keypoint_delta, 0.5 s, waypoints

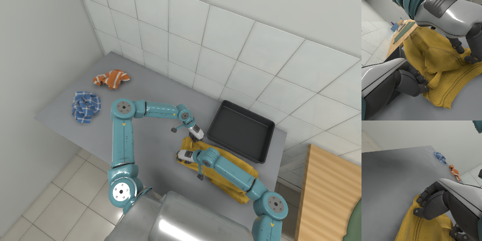R 81 894 235, 0 100 1, -89 -1 46, 14, tips 15 31 125, 21 61 126, 4 60 125. L 145 884 355, 0 100 0, -88 0 47, 0, tips 15 -38 125, 22 -49 125, 4 -48 124. Base. Camera 1692, 6 88 47, 100 -7 0

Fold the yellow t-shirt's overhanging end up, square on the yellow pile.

R498502501487500504513500492t500503500i500489500m500490500 L500501501500499500500499499t506460478i496526485m501510494 B500500500
